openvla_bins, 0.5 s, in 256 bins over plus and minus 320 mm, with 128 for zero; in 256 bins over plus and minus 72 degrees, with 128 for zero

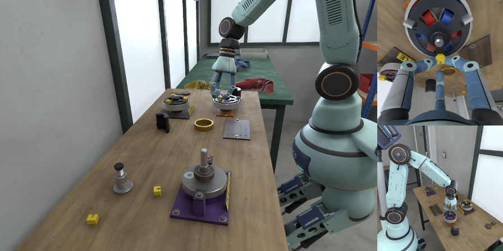R 124 -122 929, -15 96 24, 24 27 -93, 24, tips 0 -16 146, 15 10 147, -23 13 147. Base. Camera 388, -3 -90 -44

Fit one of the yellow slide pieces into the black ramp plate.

128 130 129 129 128 129 17 128 128 128 128 128 128 128 128 128 128 128 128
